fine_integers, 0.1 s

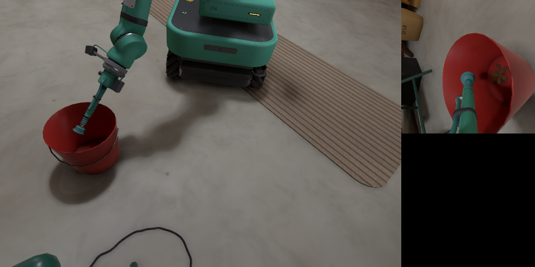R 741 -409 151, 67 -40 -63, -70 -5 -71, 40. Camera 1112 -60 685, -62 3 -78, -9 99 10
74069,-40927,15136,-17394,19631,-11964,4000

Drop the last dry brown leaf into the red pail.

73679,-40635,16094,-17388,19622,-11975,4000
